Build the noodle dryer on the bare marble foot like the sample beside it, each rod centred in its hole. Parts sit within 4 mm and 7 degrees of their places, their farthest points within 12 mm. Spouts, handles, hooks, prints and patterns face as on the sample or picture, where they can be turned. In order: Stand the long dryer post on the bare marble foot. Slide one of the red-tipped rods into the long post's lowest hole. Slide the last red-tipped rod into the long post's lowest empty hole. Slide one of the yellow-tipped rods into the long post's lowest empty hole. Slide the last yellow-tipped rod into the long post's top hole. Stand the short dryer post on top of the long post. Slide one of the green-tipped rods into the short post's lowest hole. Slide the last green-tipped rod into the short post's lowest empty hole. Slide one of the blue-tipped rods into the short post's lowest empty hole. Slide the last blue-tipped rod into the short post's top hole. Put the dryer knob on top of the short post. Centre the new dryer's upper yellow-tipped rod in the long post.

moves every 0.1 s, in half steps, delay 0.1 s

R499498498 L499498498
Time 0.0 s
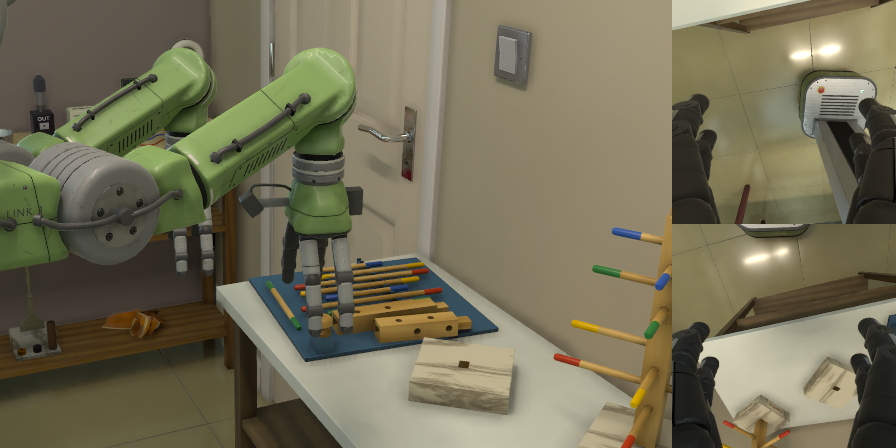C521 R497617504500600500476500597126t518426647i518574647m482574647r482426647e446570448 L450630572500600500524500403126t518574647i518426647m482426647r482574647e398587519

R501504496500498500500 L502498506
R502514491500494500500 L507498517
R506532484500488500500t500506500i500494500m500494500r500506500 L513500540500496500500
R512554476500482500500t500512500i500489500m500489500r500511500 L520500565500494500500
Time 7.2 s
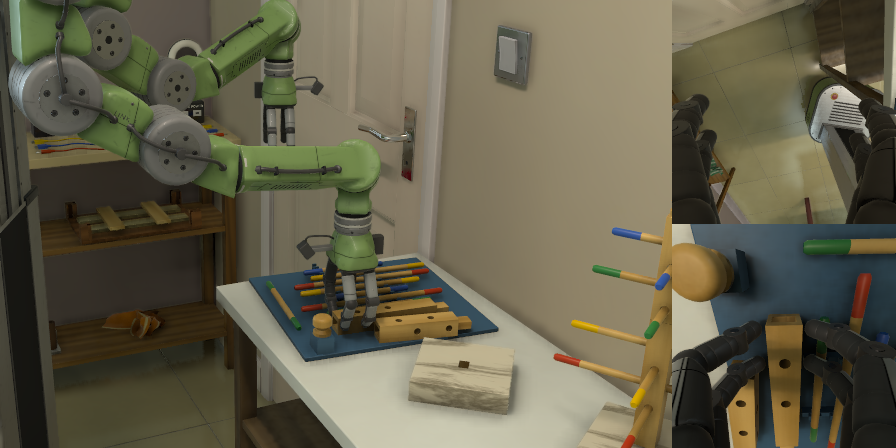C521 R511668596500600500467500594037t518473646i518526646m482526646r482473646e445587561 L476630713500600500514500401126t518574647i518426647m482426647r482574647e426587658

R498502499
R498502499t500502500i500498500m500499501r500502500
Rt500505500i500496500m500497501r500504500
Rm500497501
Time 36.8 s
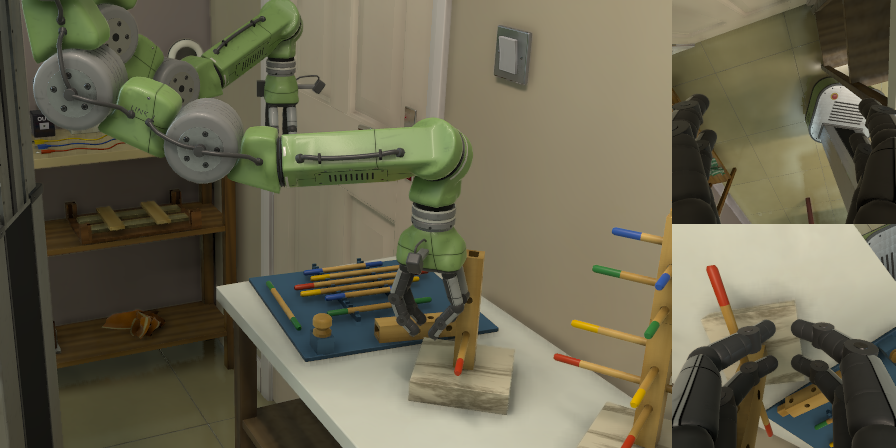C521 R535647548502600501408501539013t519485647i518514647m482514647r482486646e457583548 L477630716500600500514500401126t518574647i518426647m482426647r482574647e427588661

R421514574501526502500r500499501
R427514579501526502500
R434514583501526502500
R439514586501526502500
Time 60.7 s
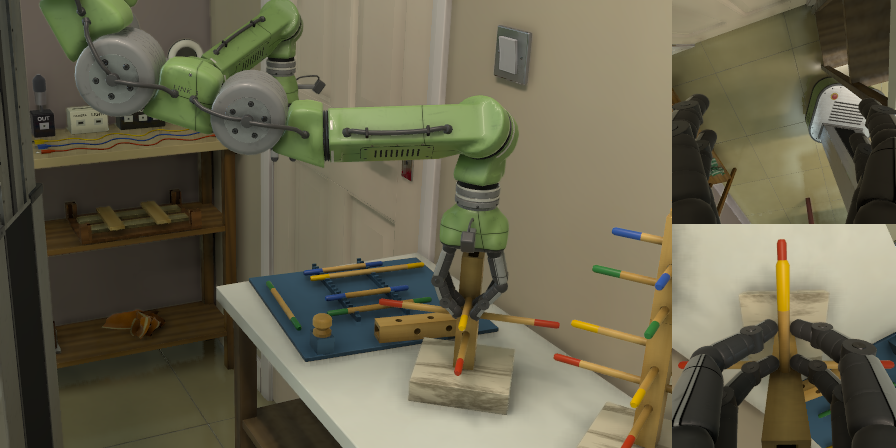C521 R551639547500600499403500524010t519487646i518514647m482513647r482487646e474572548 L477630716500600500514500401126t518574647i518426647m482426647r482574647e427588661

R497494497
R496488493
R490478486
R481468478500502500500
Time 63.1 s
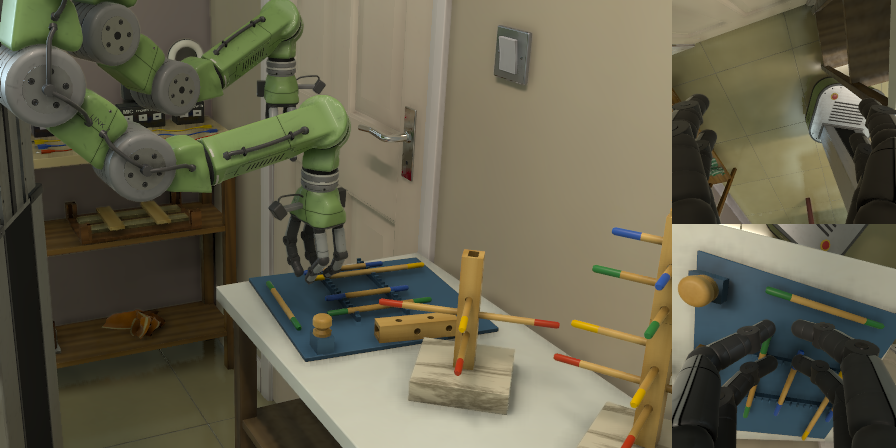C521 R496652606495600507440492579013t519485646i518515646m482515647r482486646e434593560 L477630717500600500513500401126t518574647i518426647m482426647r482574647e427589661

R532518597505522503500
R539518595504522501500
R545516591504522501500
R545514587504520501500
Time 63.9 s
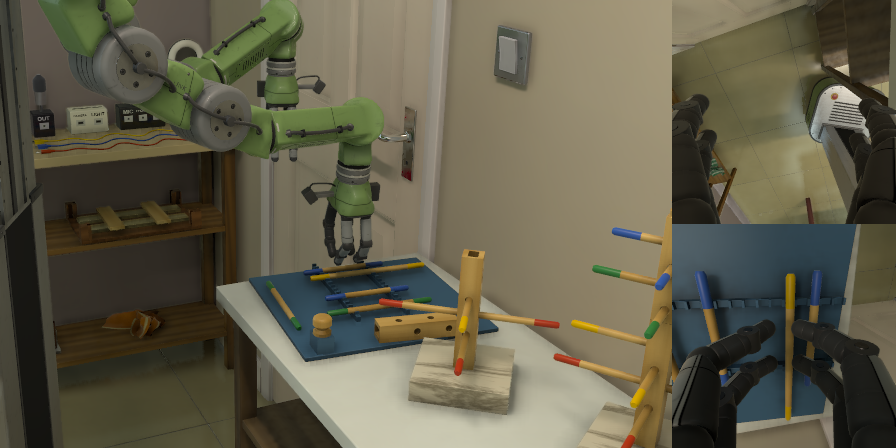C521 R511659642495599511465487593013t519485646i518515646m482515647r482486646e456581585 L477630717500600500513500401126t518574647i518426647m482426647r482574647e427589661

hold
R499498496502502499500
hold
hold
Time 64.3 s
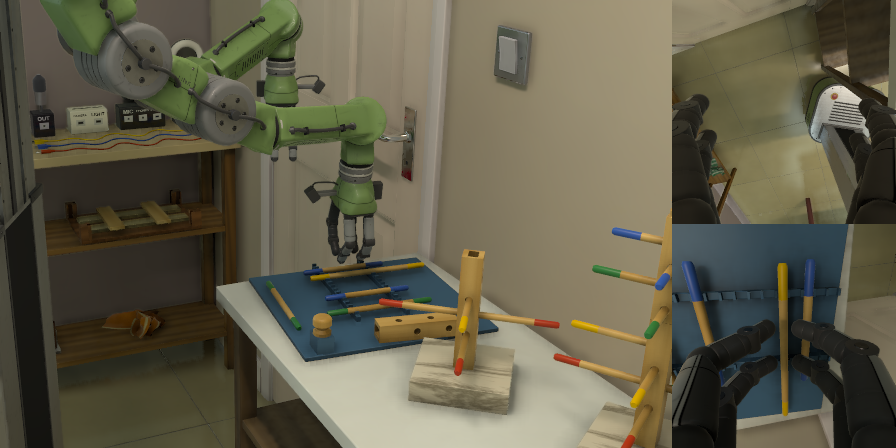C521 R512659644495599513466487593013t519485646i518515646m482515647r482486646e457580586 L477630716500600500514500401126t518574647i518426647m482426647r482574647e427588661

R498506499
R498514499
R496524501
R496530501
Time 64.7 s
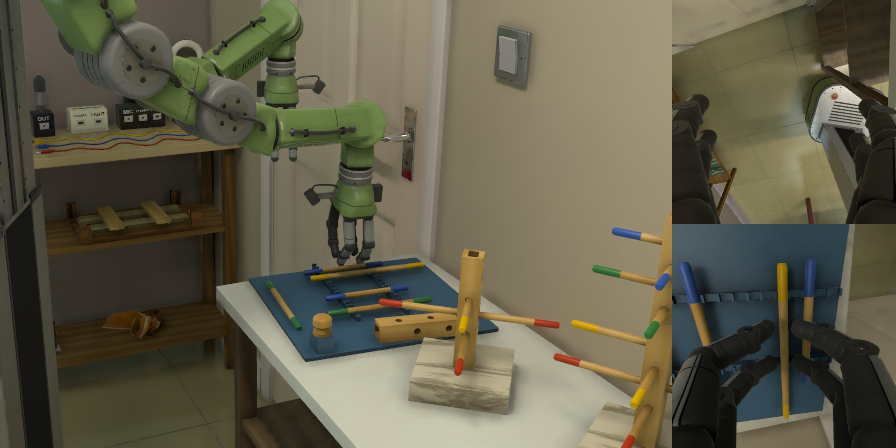C521 R512661644495599513466487593013t519485646i518515646m482515647r482486646e458580586 L477630717500600500514500401126t518574647i518426647m482426647r482574647e427589661

R496534501502500499500
R496532501
R496524501
R496514501
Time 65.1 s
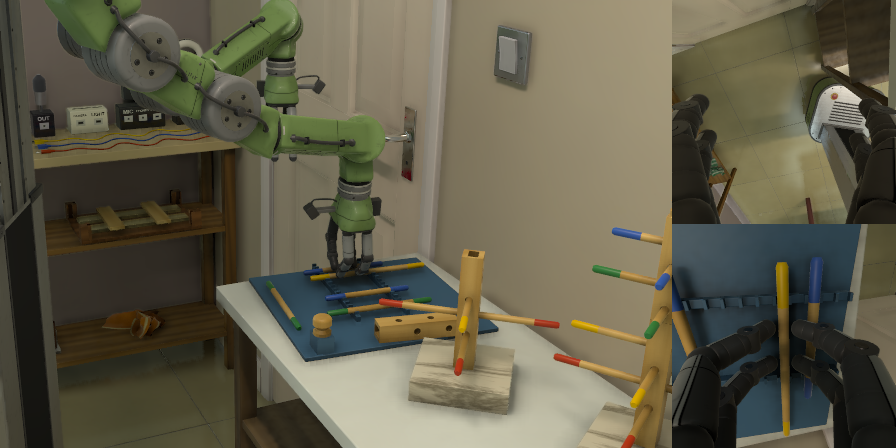C521 R511668645495599513466486593013t519485646i518515646m482515647r482486646e459579588 L477630717500600500514500401126t518574647i518426647m482426647r482574647e427589661

R498504499
hold
Rt499500501i500501501
Rt499501501i500499501m500498501r500501501
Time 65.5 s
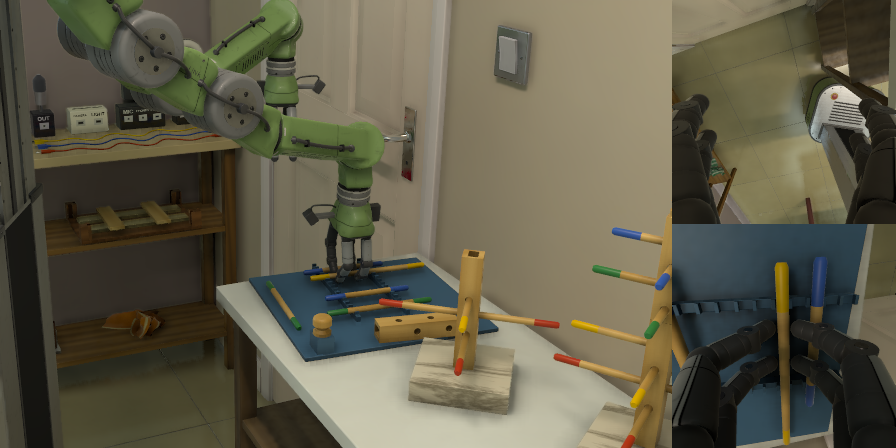C521 R511670645495599513466486593013t519485647i518514646m482514646r482486646e460579589 L477630717500600500514500401126t518574647i518426647m482426647r482574647e427589661

Rt499504500i500496500m500496500r500504500
Rt500505500i500495500m500495500r500504500
Rt500505500i500495500m500494500r500505500
Rt500502499i500496499m500496499r500503499
Rt500507496i500489495m500489495r500511495
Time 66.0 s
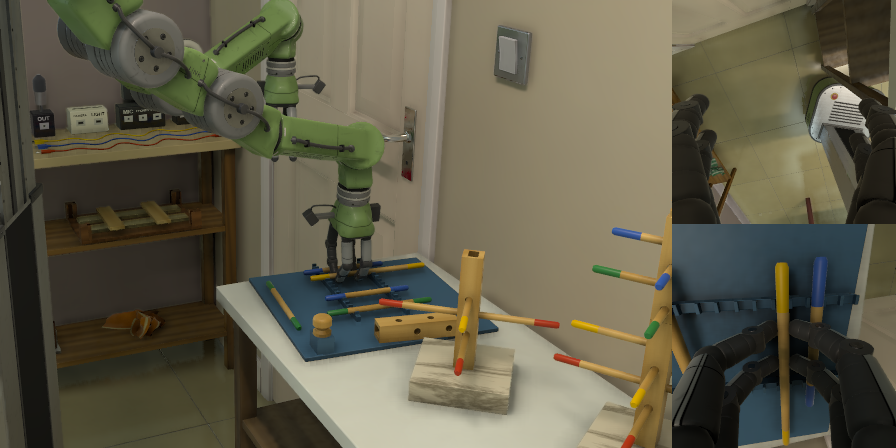C521 R511670645495599513466486593007t518489647i518511647m482511648r482488647e460579589 L477630717500600500514500401126t518574647i518426647m482426647r482574647e427588661

Rt500512494i500482491m500482491r500518491
Rt500514493i500481490m500481490r500520490
Rt500513494i500482491r500519491
R498488499
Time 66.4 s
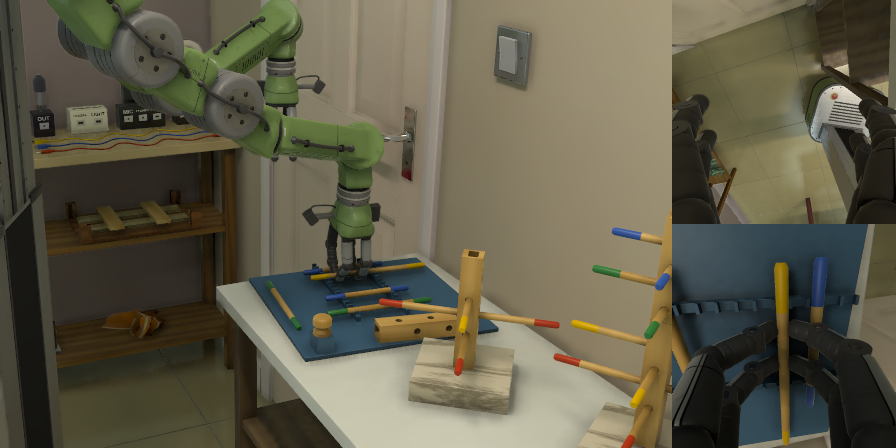C521 R511670645495599513466486593004t518489646i518510646m482510646r482489646e460579589 L477630717500600500514500401126t518574647i518426647m482426647r482574647e427589661

R498478499
R498462499
R497452497
R497456497
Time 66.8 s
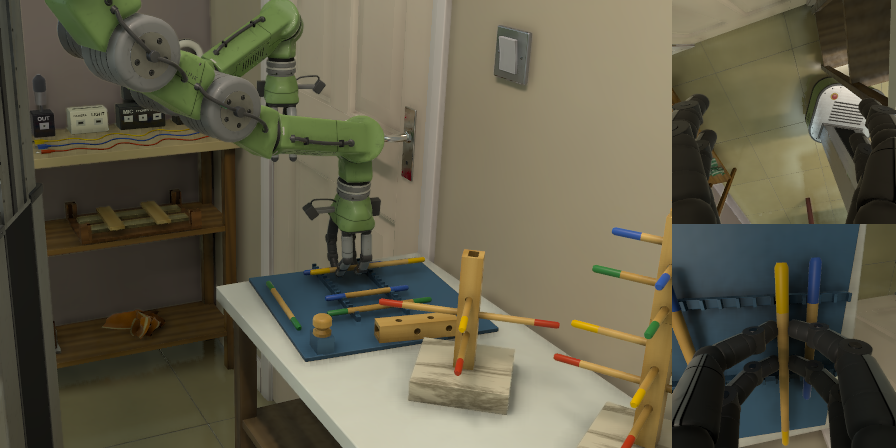C521 R511666645496599513466486593004t518489646i518510646m482509646r482489646e459580588 L477630717500600500514500401126t518574647i518426647m482426647r482574647e427588661

R499470496
hold
hold
R498498499
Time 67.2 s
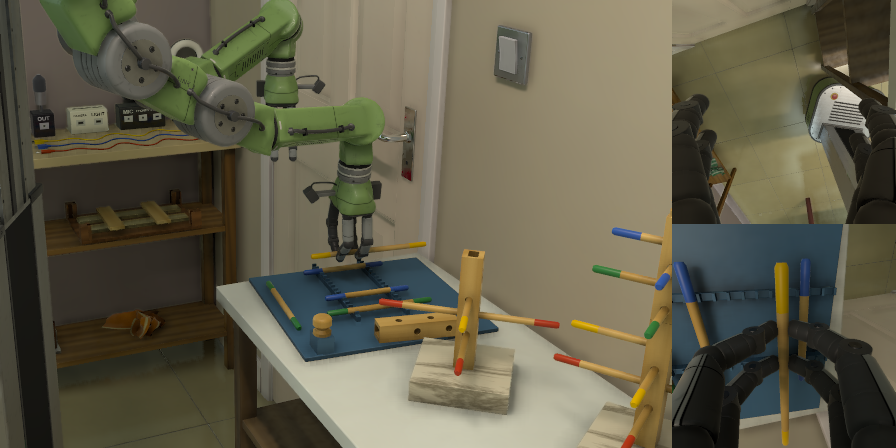C521 R511659645496599513466486593004t518489646i518510646m482509646r482489646e457581586 L477630717500600500514500401126t518574647i518426647m482426647r482574647e427588661

hold
R497496497500502500500
R495494483500504500500
R495488466498508499500
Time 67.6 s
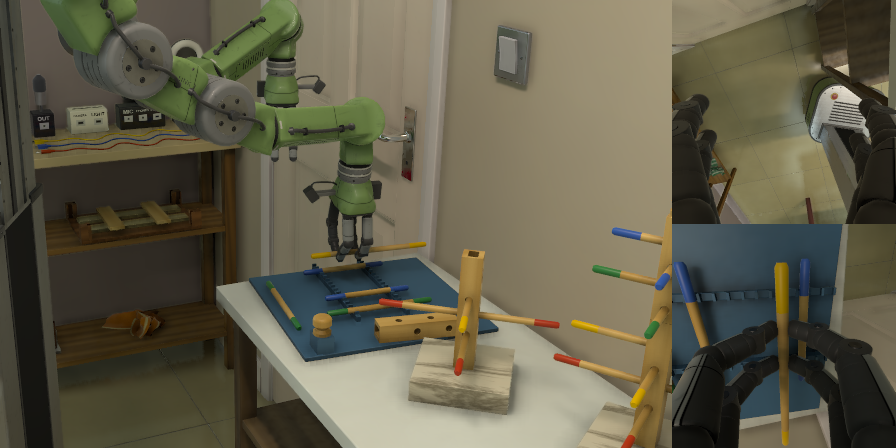C521 R511659645495599513467486593004t518489646i518510646m482509646r482489646e457581586 L477630717500600500514500401126t518574647i518426647m482426647r482574647e427588661

R491478438496514499500
R490468413496520499500
R488464397496522499500
R487462394494524500500
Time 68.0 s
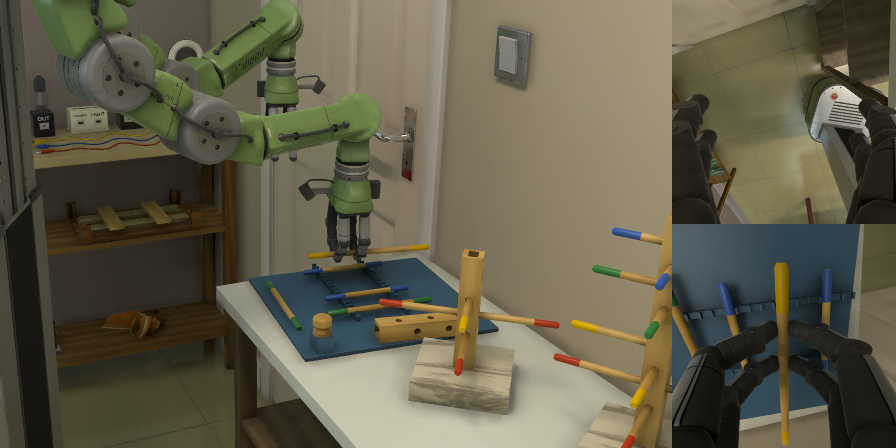C521 R510655633497599511476488596004t518489646i518510646m482509646r482489646e451587578 L477630717500600500514500401126t518574647i518426647m482426647r482574647e427588661

R486462392494524500500
R488464393494524500500
R488464393492524500500
R488462393492524500500
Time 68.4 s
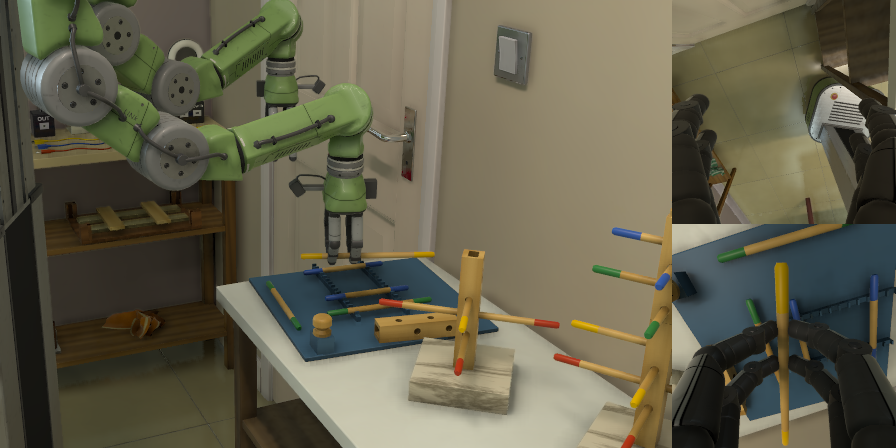C521 R508646608500600508495492600004t518489646i518510646m482509646r482489646e440592563 L477630716500600500514500401126t518574647i518426647m482426647r482574647e427588661

R488462393492524500500
R488462391492526500500
R488462391492526500500
R490464397494524500500
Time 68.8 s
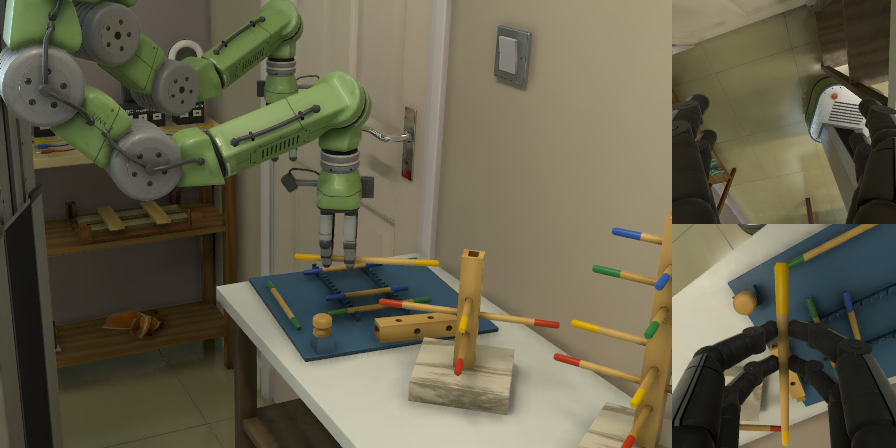C521 R505638586502600503513497599004t518489646i518510646m482509646r482489646e433591555 L477630717500600500514500401126t518574647i518426647m482426647r482574647e427588661

R501472415494518500500
R511480435494512502500
R518490462496506501500
R518496482
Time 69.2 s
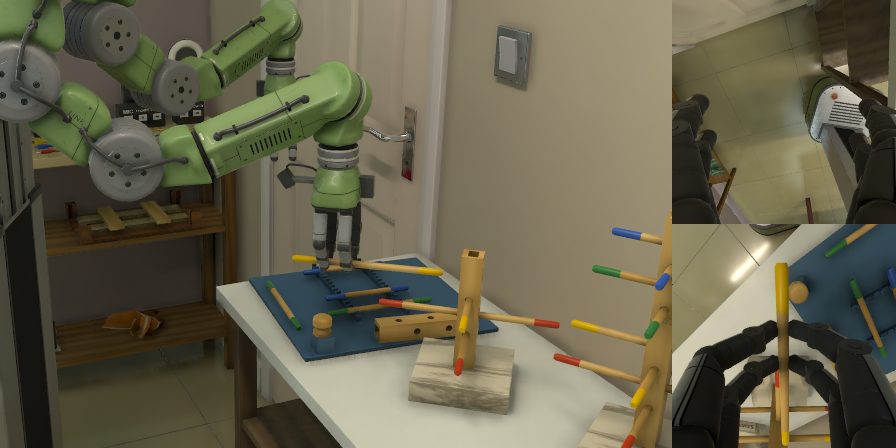C521 R506633571502600500524499597004t518489646i518510646m482509646r482489646e432590552 L477630716500600500514500401126t518574647i518426647m482426647r482574647e427588661

hold
R501498498
hold
hold
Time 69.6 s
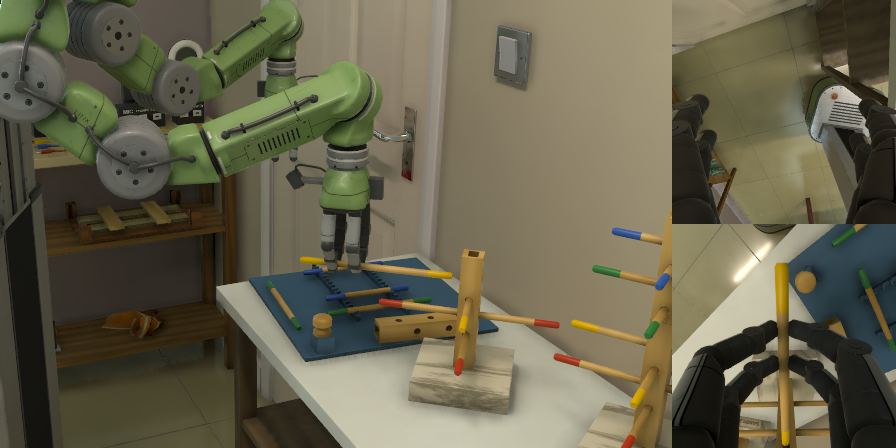C521 R508633569502600499524500597004t518489646i518510646m482509646r482489646e434589552 L477630717500600500514500401126t518574647i518426647m482426647r482574647e427589661

R499500498
R506500498
R512500497
R517500495
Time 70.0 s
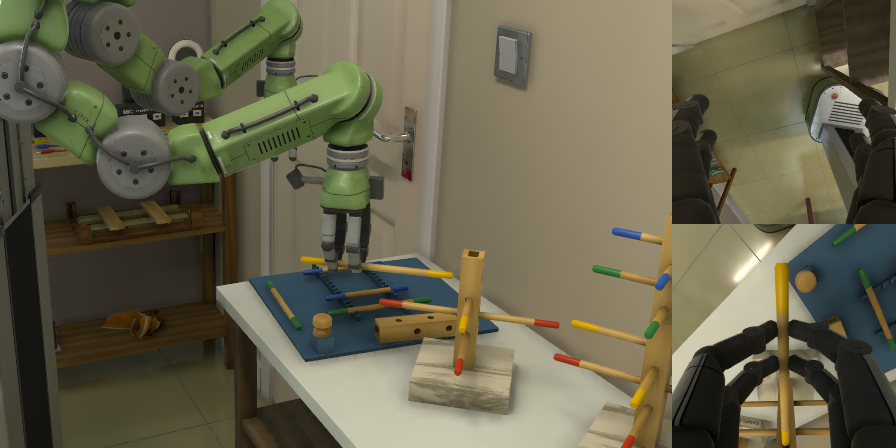C521 R509633569502600499524500597004t518489646i518510646m482509646r482489646e435589553 L477630717500600500514500401126t518574647i518426647m482426647r482574647e427589661

R517500493
R517498493
R511500495
R507498496
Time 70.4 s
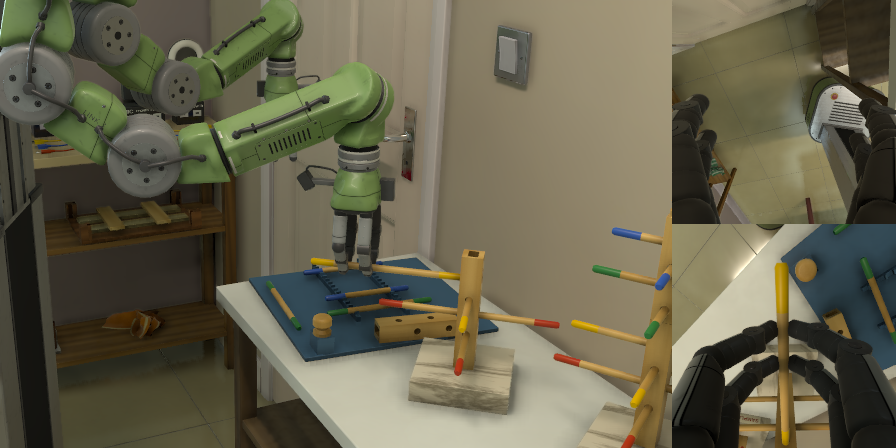C521 R513633568502600499524500597004t518489646i518510646m482509646r482489646e438589553 L477630717500600500514500401126t518574647i518426647m482426647r482574647e427589661

hold
hold
hold
R505498496
R515498496
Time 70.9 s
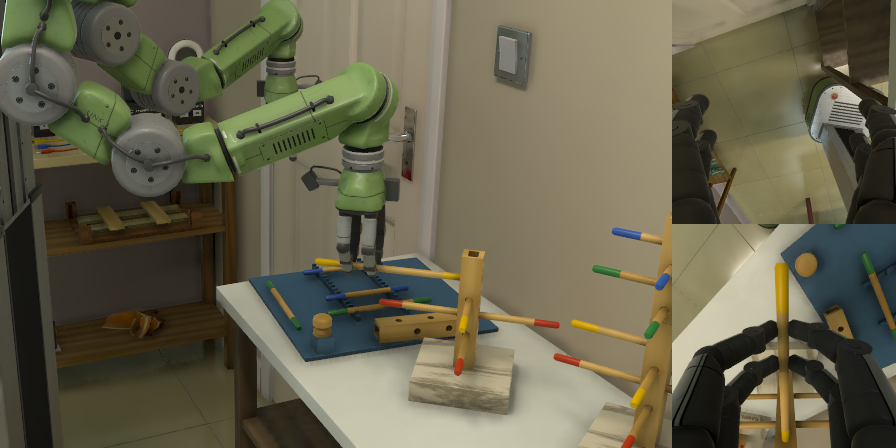C521 R514633567502600499524500597004t518489646i518510646m482509646r482489646e439589553 L477630717500600500514500401126t518574647i518426647m482426647r482574647e427589661

R533498491
R548500486
R560498483
R565498481
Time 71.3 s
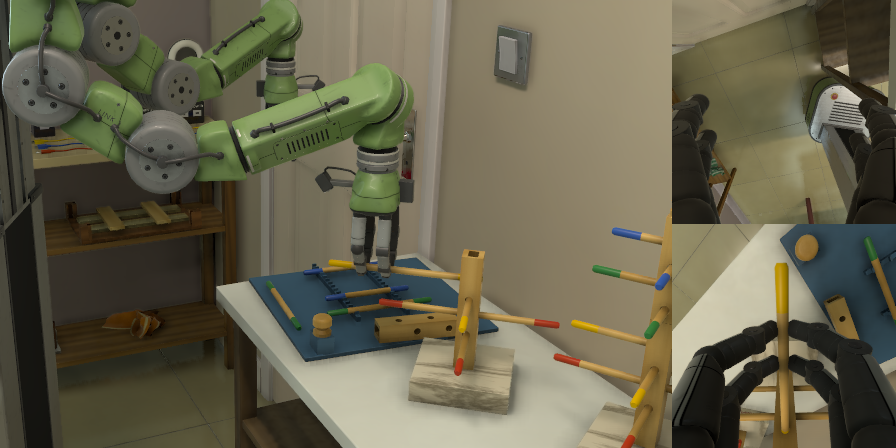C521 R521633566502600499524500597004t518489646i518510646m482509646r482489646e445587553 L477630717500600500514500401126t518574647i518426647m482426647r482574647e427589661

R567498479
R565498480
R557498482
R546498487
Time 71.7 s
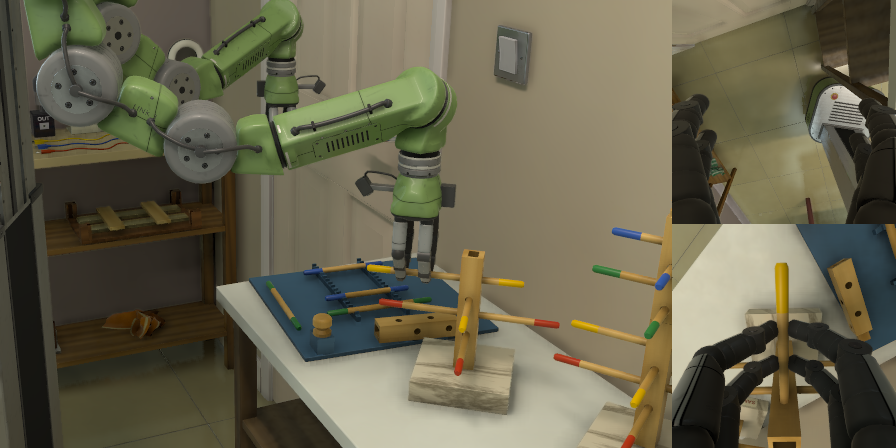C521 R535633562501600499525500597004t518489646i518510646m482509646r482489646e458583553 L477630717500600500514500401126t518574647i518426647m482426647r482574647e427589661

R530498489
R515498494
R505498496
hold
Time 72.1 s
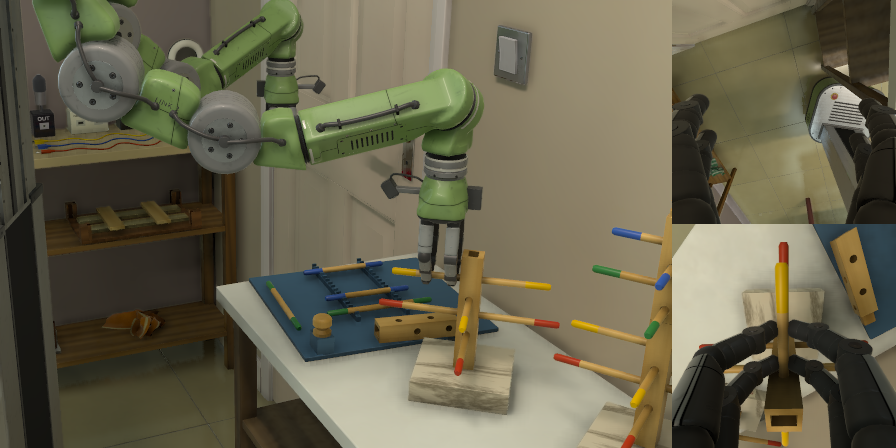C521 R543633560502600499524500597004t518489646i518510646m482509646r482489646e465580553 L477630717500600500514500401126t518574647i518426647m482426647r482574647e427589661

R498498499502500499500
hold
hold
Rt500510496i500487494m500487494r500515493
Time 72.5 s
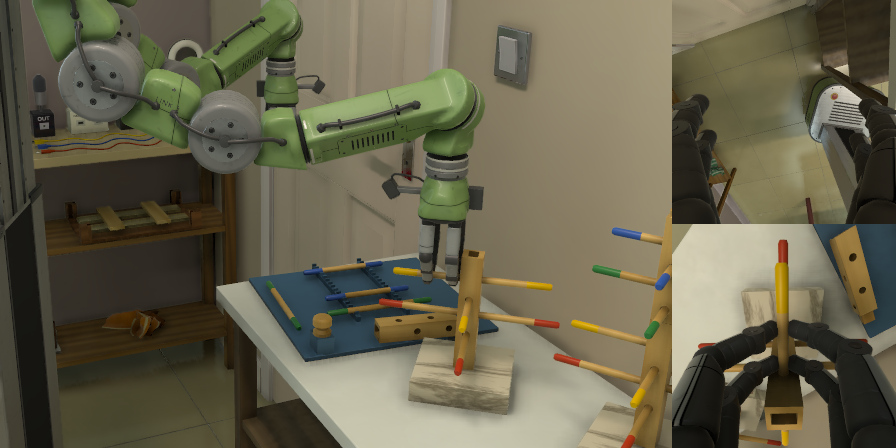C521 R543633560502600500525499597004t518489646i518510646m482509646r482489646e465580553 L477630717500600500514500401126t518574647i518426647m482426647r482574647e427589661

Rt500503499i500495498m500495498r500505498
Rt500499500i500501500m500501500r500499500
Rt500499500i500501500m500501500r500499500
Rt500498500i500501500m500501500r500498500
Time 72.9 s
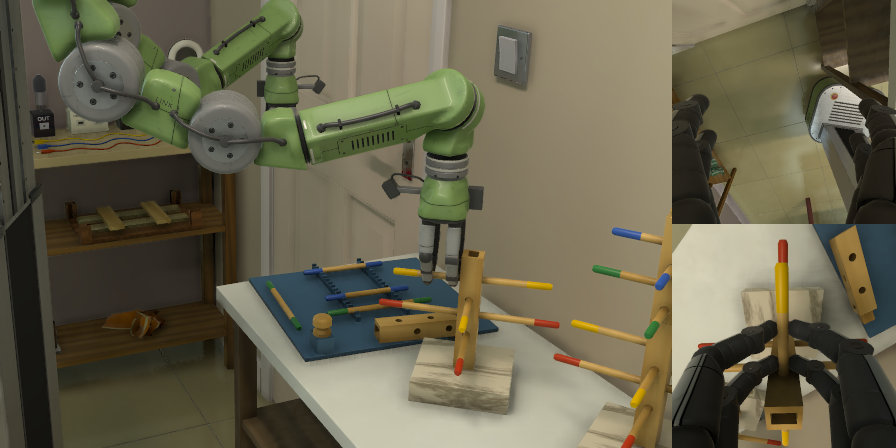C521 R543633560502600500525499597008t518488647i518512646m482511647r482487647e465580553 L477630717500600500514500401126t518574647i518426647m482426647r482574647e427589661

Ri500501500m500501500
Ri500501500
hold
R498498499i500502500m500502500
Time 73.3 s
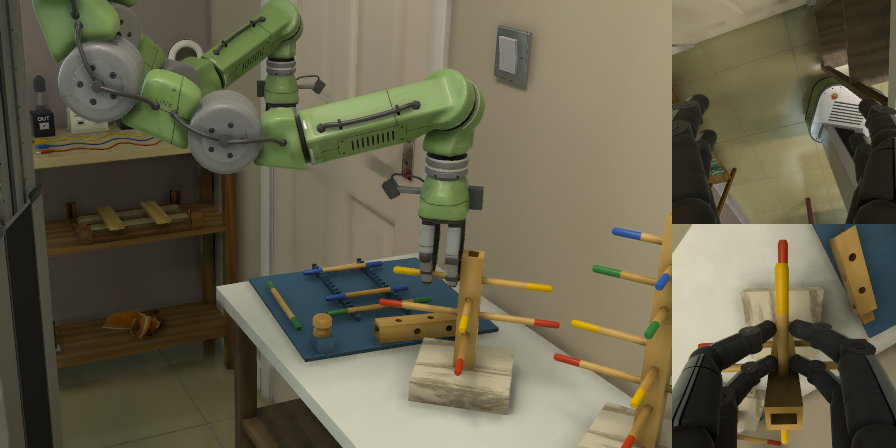C521 R543633560502600500524499597010t518486647i518512646m482512647r482486646e465580553 L477630717500600500514500401126t518574647i518426647m482426647r482574647e427589661

R494492500t500499500r500499500
R490484501i500502500m500502500
R481470507
R476460517500498500500m500501500
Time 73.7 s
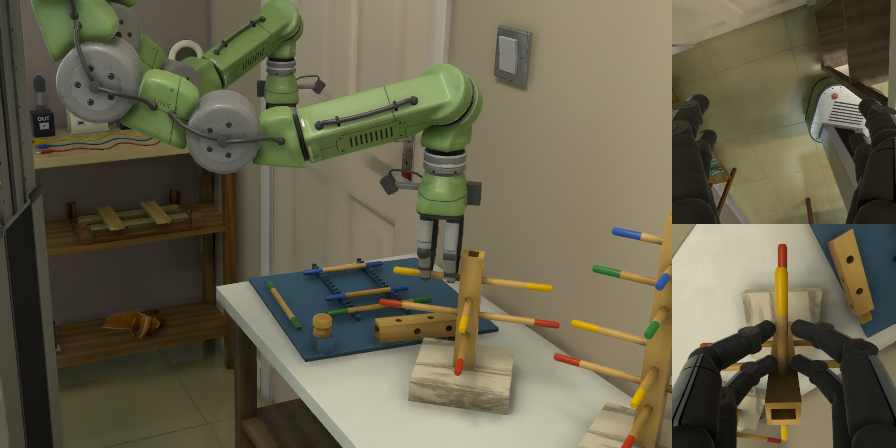C521 R542631561502600500525499597013t518485647i518514646m482514647r482485646e464580553 L477630717500600500514500401126t518574647i518426647m482426647r482574647e427589661

R488460537500490500500
R501472556499484502500t500497500i500503500m500503500r500497500
R508498571499478502500t500492500i500508500m500509500r500492500
R507524575501474502500t500487500i500513500m500514500r500487500
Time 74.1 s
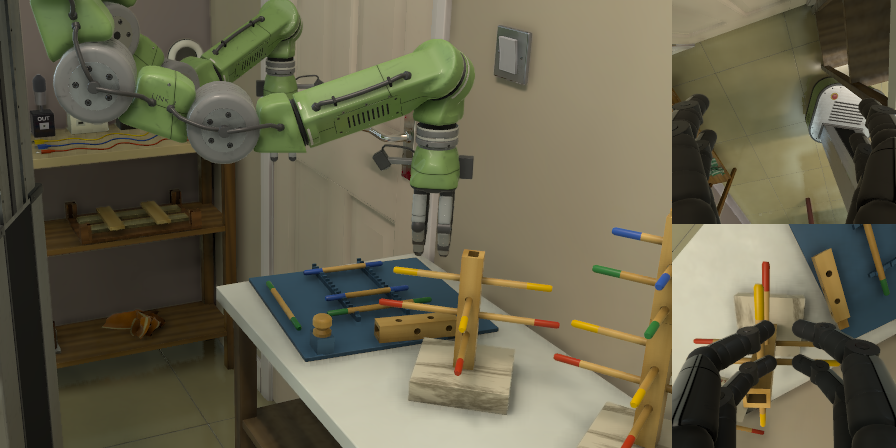C521 R540624570502600500517500599017t518484647i518516647m482516647r482484646e464577556 L477630716500600500514500401126t518574647i518426647m482426647r482574647e427589661

R492552569501474502500t500489500i500511500r500489500
R478570556500474500500
R466584543502474499500
R461586532502474499500
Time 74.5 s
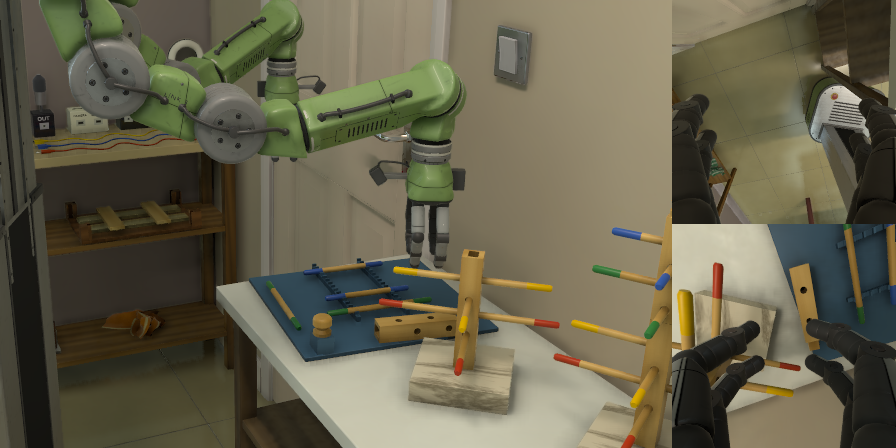C521 R538636584500600499497501600040t518471647i518528647m482528647r482472647e464579562 L477630717500600500513500401126t518574647i518426647m482426647r482574647e427589661

R461586525502476499500i500501500r500499500
R464578521502478499500
R473558514500484500500
R481536507500490500500
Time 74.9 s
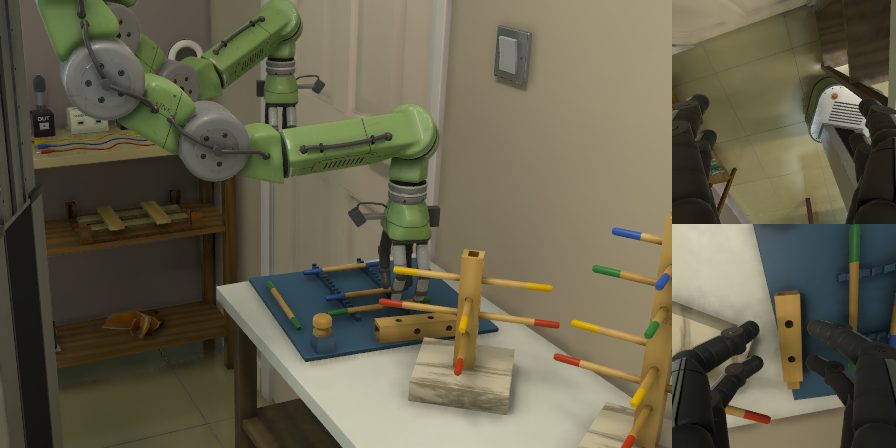C521 R531654589500600500481500598042t518471647i518529647m482529647r482471647e459586564 L477630717500600500514500401126t518574647i518426647m482426647r482574647e427589661

R490516503502494499500
hold
hold
hold
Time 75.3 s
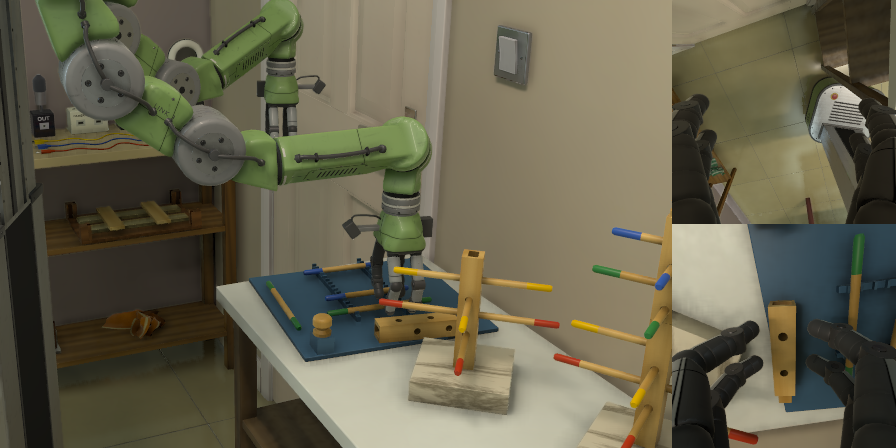C521 R529657590500600500477500597042t518471647i518529647m482529647r482471647e457588564 L477630717500600500514500401126t518574647i518426647m482426647r482574647e427589661

hold
hold
hold
R499498496
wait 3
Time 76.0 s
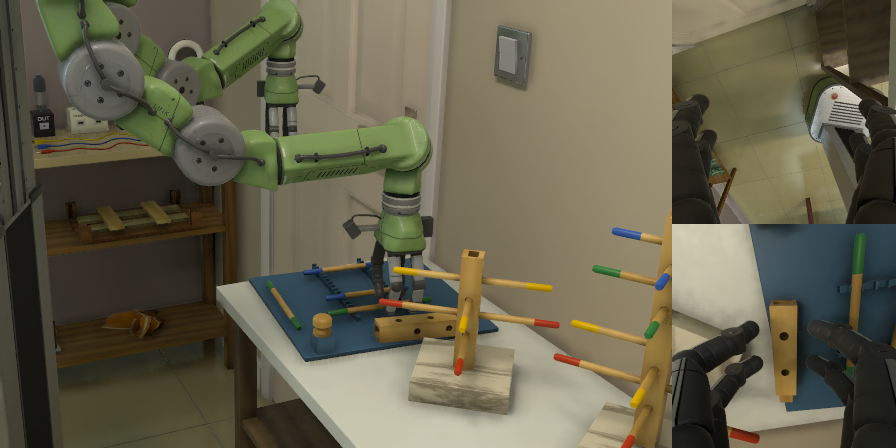C521 R530657590500600500477500597042t518471647i518529647m482529647r482471647e457588563 L477630717500600500514500401126t518574647i518426647m482426647r482574647e427589661

R498504499
R498512499
R498524499
R498534501
R500536500499500498500
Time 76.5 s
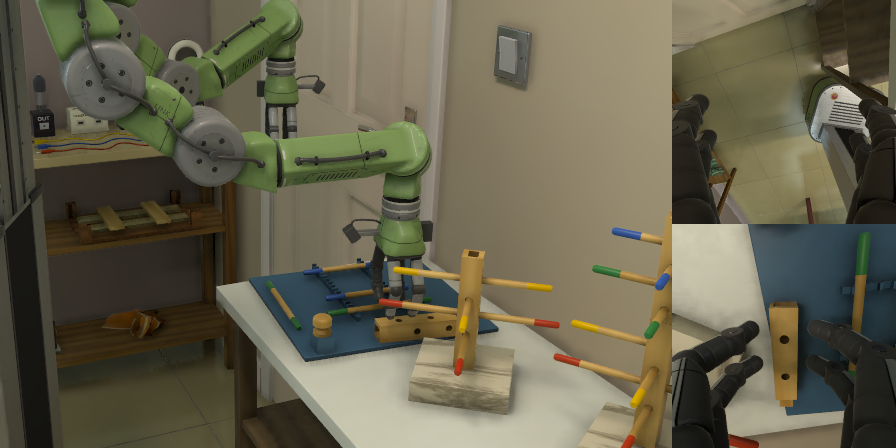C521 R529660590500600500477500597042t518471647i518529647m482529647r482471647e457588564 L477630717500600500514500401126t518574647i518426647m482426647r482574647e427589661

R499534498
R497530497
R497526497
R498516499
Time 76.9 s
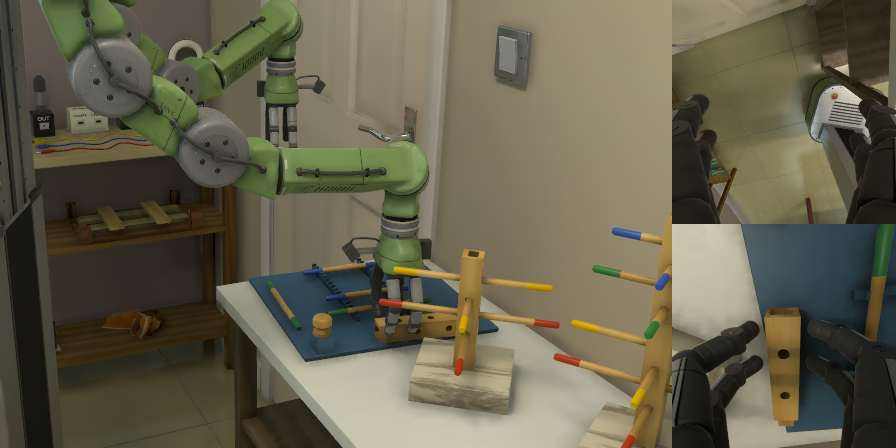C521 R530667590500600500477500597042t518471647i518529647m482529647r482471647e458589564 L477630717500600500514500401126t518574647i518426647m482426647r482574647e427589661

R498510499
hold
hold
hold
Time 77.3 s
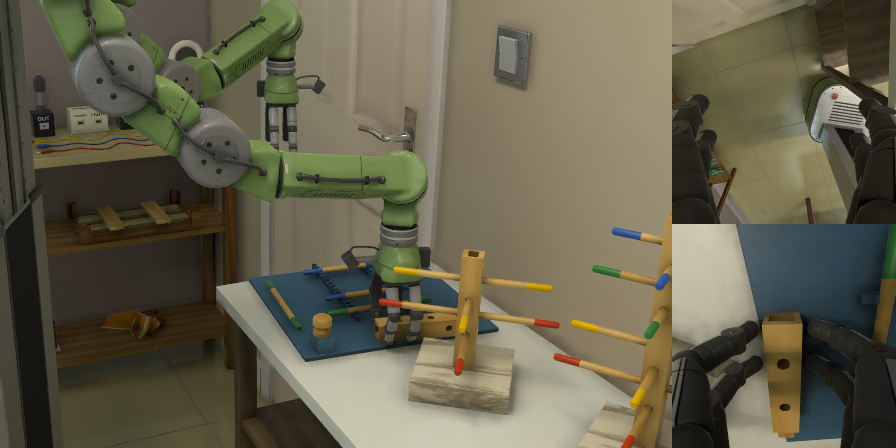C521 R529670590500600500477500597042t518471647i518529647m482529647r482471647e459589564 L477630717500600500514500401126t518574647i518426647m482426647r482574647e427589661

Rt500505500i500495500m500495500r500505500
hold
Rt500505500i500495500m500495500r500505500
Rt500505500i500495500m500495500r500505500
Rt500505500i500495500m500495500r500505500
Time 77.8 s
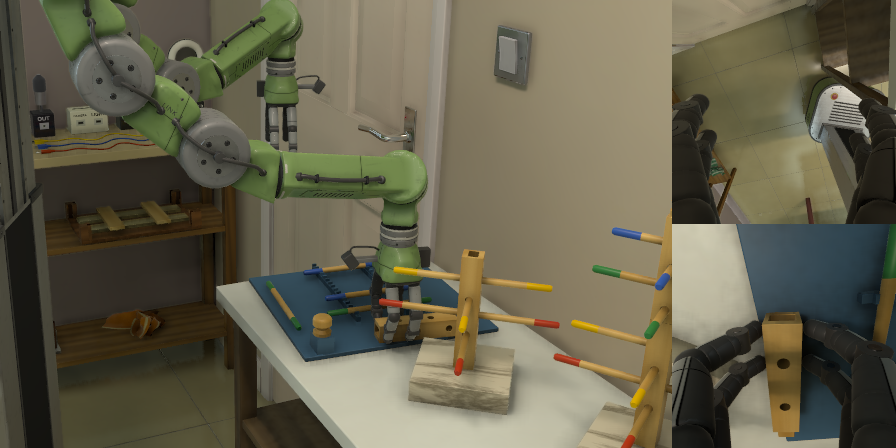C521 R530670590500600500477500597031t518477647i518524647m482524647r482476647e459589564 L477630717500600500514500401126t518574647i518426647m482426647r482574647e427589661

Rt500505500i500495500m500495500r500505500
Rt500506498i500492497m500492497r500508497
Rt500519492i500473488m500473488r500526488
Rt500530484i500458476m500458476r500541476
Rt500533481i500454471m500455471r500545472
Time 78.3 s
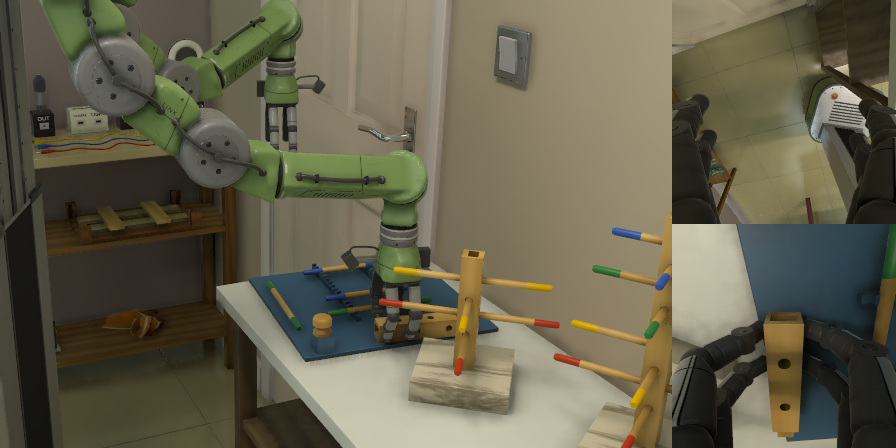C521 R529670590500600500477500597025t518480647i518521646m482521646r482480646e459589564 L477630717500600500514500401126t518574647i518426647m482426647r482574647e427589661

R499494498t500532482r500544473
R498488499r500543473
R498476499
R498462499
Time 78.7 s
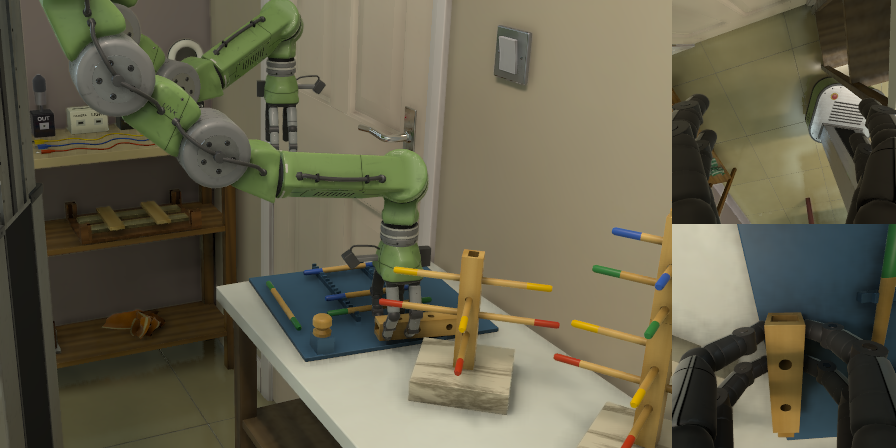C521 R529669590500600500477500597023t518482646i518521646m482520646r482481645e458589564 L477630717500600500514500401126t518574647i518426647m482426647r482574647e427589661

R498452499
R499448498
R498456499
R499470498
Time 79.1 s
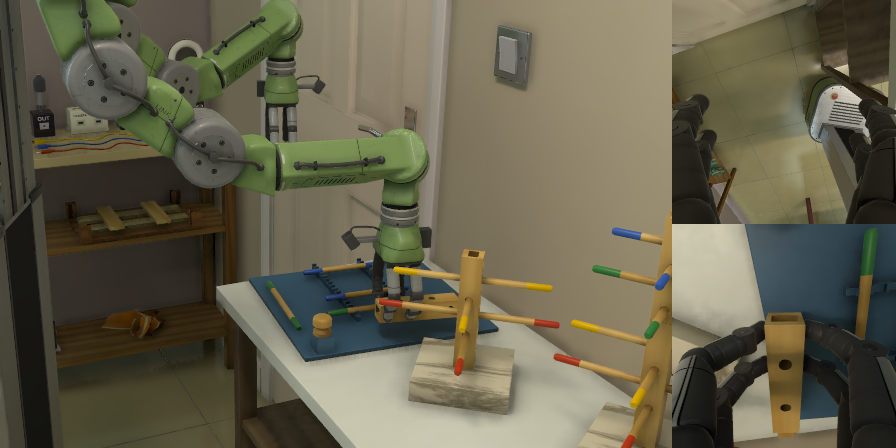C521 R530659590501600500477500597023t518482646i518521646m482520646r482481645e457588564 L477630717500600500514500401126t518574647i518426647m482426647r482574647e427588661

R498484499
hold
hold
hold
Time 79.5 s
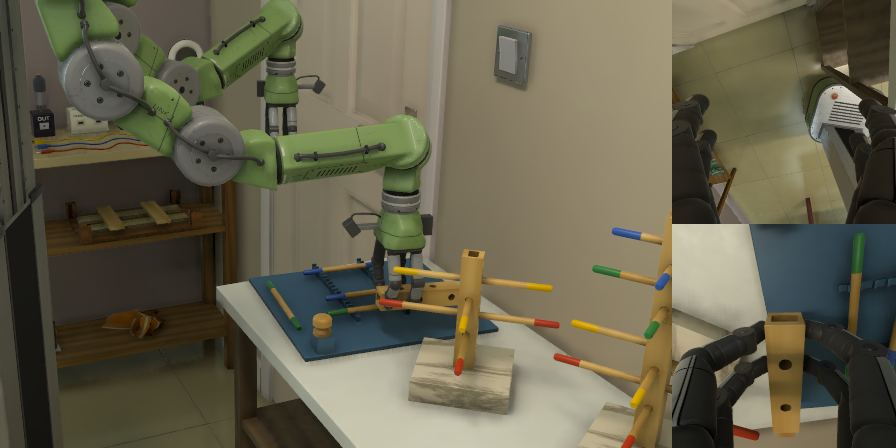C521 R530656590500600500477500597023t518482646i518521646m482520646r482481645e457588564 L477630717500600500514500401126t518574647i518426647m482426647r482574647e427589661

R503490497494494500500
R509480495485486500500
R519466495473474501500
R527454494463464500500
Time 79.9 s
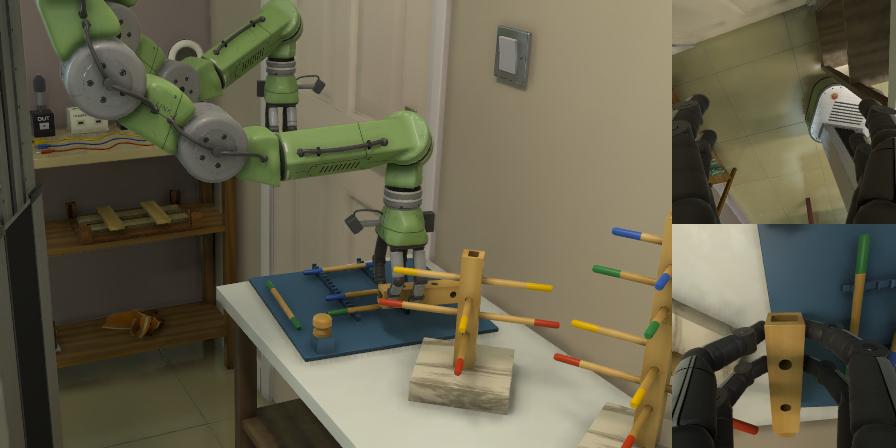C521 R531654589500600493470507595023t518482646i518521646m482520646r482481645e460585567 L477630716500600500514500401126t518574647i518426647m482426647r482574647e427589661

R533444493456456500500
R531442491454454500500
R528440488452454501500
R527440484452454501500
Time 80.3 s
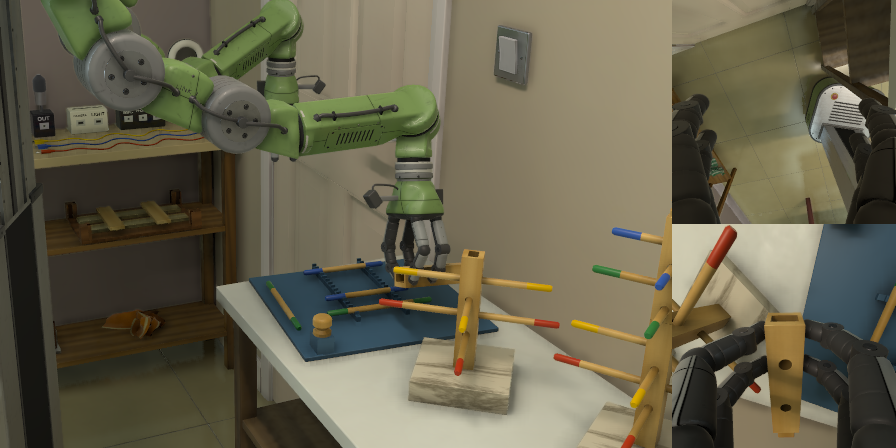C521 R538643587507593463443534575023t518482646i518521646m482520646r482481645e466576576 L477630717500600500514500401126t518574647i518426647m482426647r482574647e427589661

R526440482452454501500
R524442481452454499500
R519442480452454499500
R516442477452454501500
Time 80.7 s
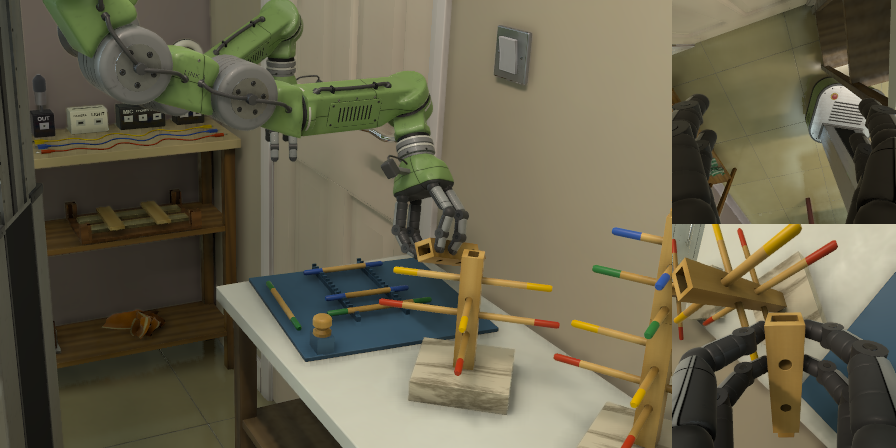C521 R544630583523576439424553537023t518482646i518521646m482520646r482481645e464573581 L477630717500600500514500401126t518574647i518426647m482426647r482574647e427589661

R516442475452454501500
R513442473452456499500
R511442472452456499500
R510442468452454501500
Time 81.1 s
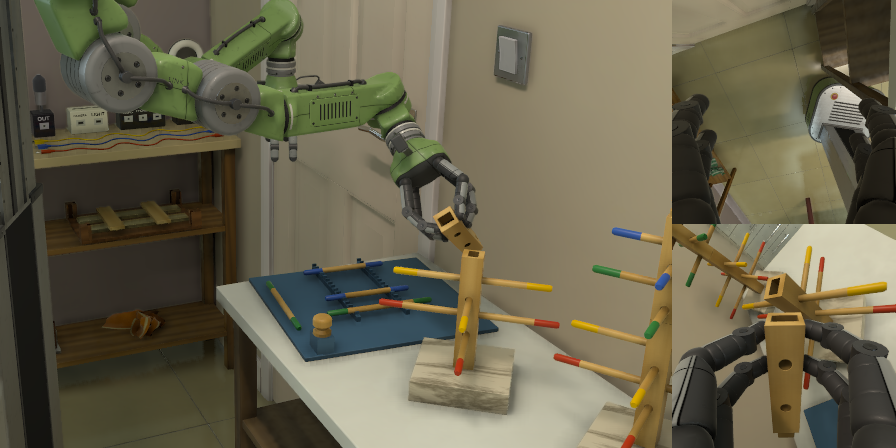C521 R548619578542555428418557496023t518482646i518521646m482520646r482481645e459575579 L477630717500600500514500401126t518574647i518426647m482426647r482574647e427588661

R507444465452454501500
R506444463452454499500
R504444462452454499500
R501444460452454499500
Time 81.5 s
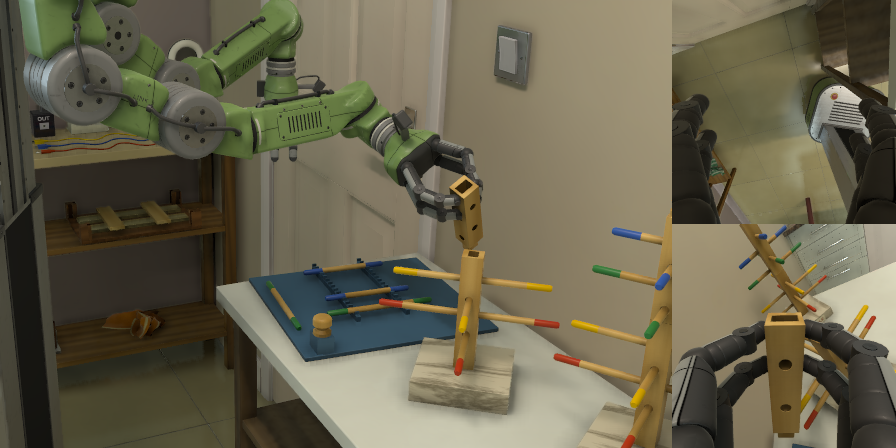C521 R551607572566531432427547451023t518482646i518521646m482520646r482481645e446582571 L477630717500600500514500401126t518574647i518426647m482426647r482574647e427588661

R499444459454454499500
R498446457454454500500
R498448457454456500500
R496452457456458500500
